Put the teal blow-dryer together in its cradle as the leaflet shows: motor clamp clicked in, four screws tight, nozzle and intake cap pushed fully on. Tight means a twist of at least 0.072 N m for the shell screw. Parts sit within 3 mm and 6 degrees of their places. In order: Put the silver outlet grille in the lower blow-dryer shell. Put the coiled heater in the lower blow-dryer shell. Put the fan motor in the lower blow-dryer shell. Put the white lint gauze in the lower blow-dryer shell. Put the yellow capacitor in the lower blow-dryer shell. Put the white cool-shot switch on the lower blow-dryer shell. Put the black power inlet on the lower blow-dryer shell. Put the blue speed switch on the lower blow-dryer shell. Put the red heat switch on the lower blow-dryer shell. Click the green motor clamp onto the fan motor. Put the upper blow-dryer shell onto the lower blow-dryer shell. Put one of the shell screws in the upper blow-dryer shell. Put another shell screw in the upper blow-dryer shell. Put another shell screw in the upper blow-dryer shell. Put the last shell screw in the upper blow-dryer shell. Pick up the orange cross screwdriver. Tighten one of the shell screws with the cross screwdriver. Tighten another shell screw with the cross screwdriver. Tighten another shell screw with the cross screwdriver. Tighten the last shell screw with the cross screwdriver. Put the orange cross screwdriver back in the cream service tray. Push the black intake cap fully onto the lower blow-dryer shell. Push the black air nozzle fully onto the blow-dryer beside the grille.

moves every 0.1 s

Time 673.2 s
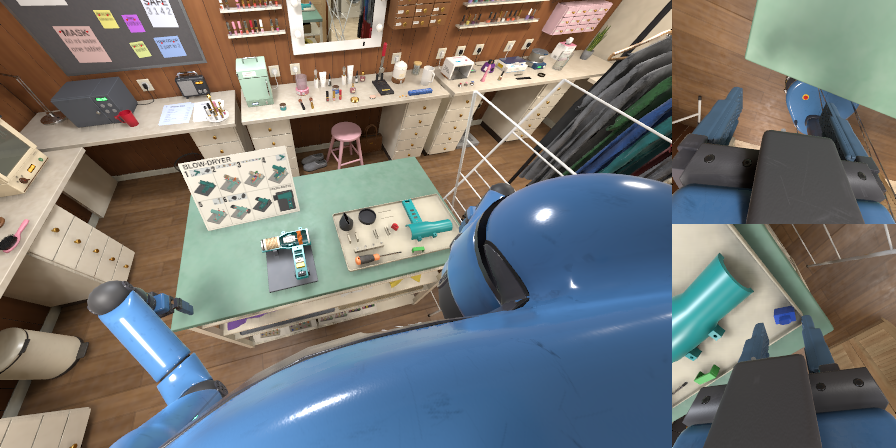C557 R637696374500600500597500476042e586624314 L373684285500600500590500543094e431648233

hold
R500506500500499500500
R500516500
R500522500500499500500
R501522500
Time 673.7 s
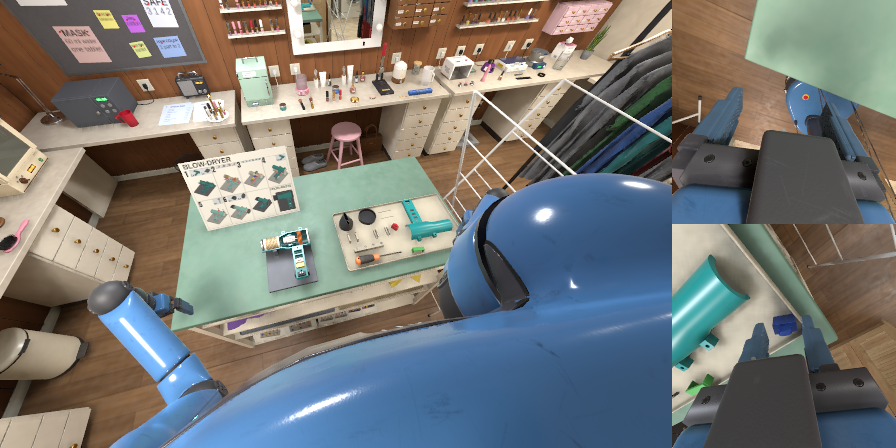C557 R637704374500600499597500478042e587621316 L373684285500600500590500543094e430648233

R501515500501499500500
hold
R500501500
hold
R500499500500500500460
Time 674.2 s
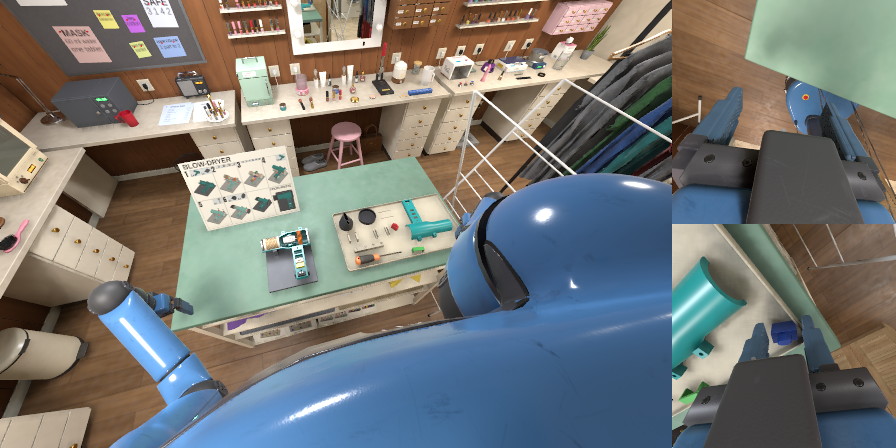C557 R637707374500600500598500478042e589619317 L373684285500600500590500543094e430648233

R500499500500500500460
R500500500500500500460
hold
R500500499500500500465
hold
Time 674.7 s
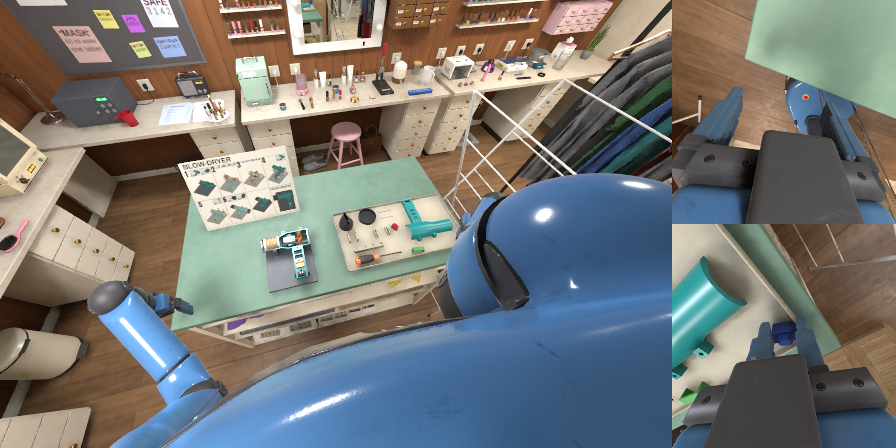C557 R637707373500600500598500478029e588619317 L373684285500600500590500543094e430648233

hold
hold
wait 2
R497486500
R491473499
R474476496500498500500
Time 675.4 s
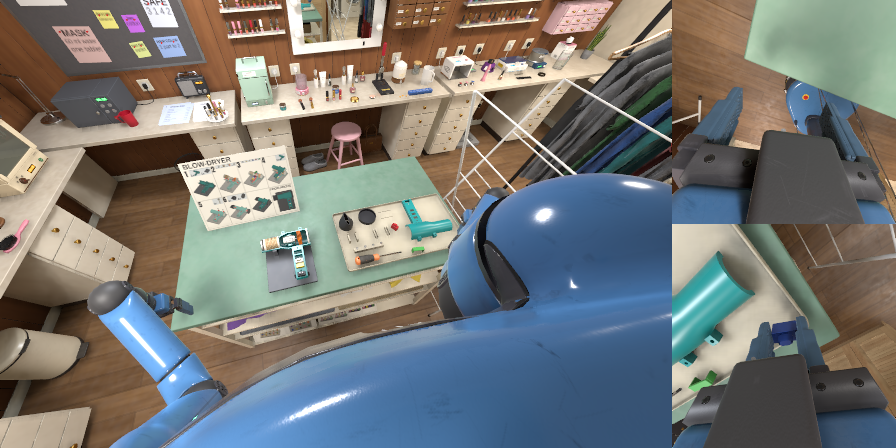C557 R634700373500600501598500479029e585624313 L372684285500600500590500543094e430648233

R456483493499496500500
R444489491499496500500
R439493490500495500500
R438495490500495501500
R438495490499495501500
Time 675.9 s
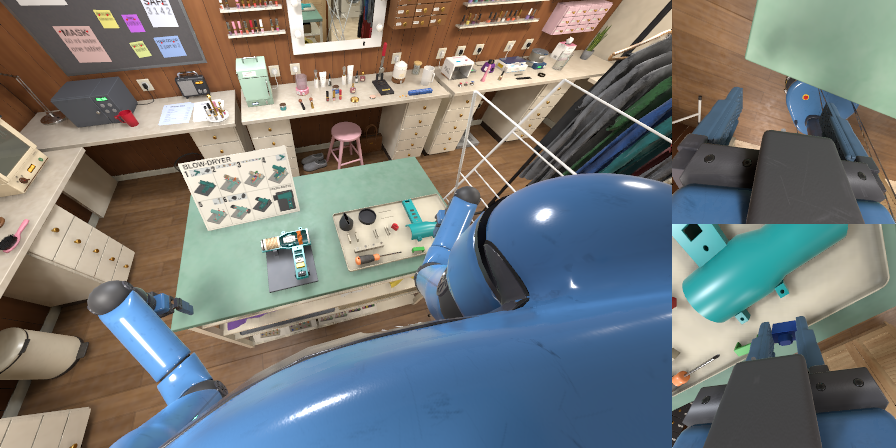C557 R603694368501600500599499487029e565641300 L373684285500600500590500543094e431648233

R438495490499495501500
R438495490500495501500
R438495490500496501500
R437495490500496501500
R437495490500495501500
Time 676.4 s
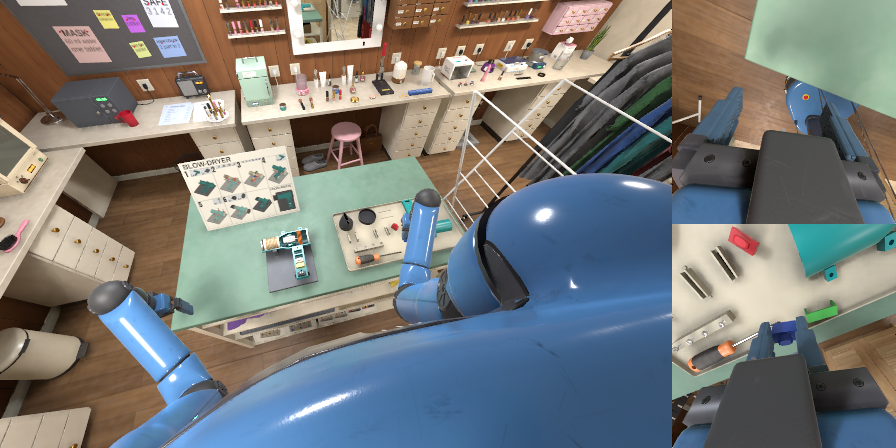C557 R569691363501600501600499496029e550647287 L373684285500600500590500543094e430648233

R438495491500495501500
R438495491499495501500
R438495490499495501500
R438495490500495501500
R438495491500495501500
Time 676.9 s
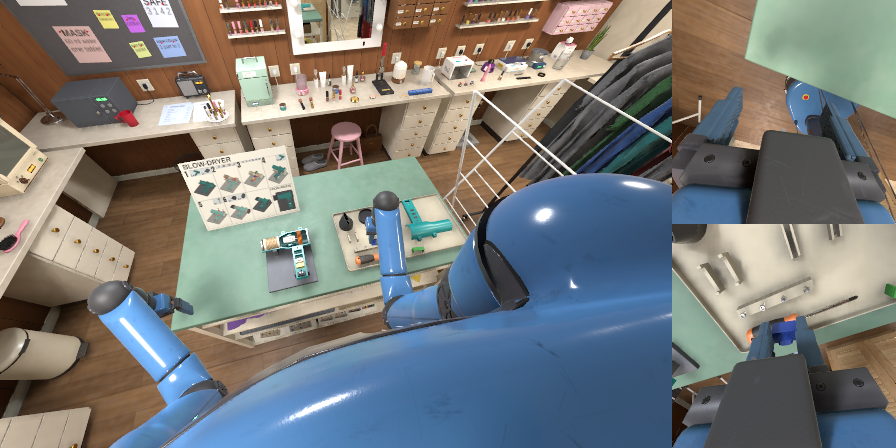C557 R535688357501600500600499506029e543649280 L373684285500600500590500543094e430648233

R437495490500495501500
R437494490500495501500
R438494490500495500500
R438495490499495500500
R437495490499495501500
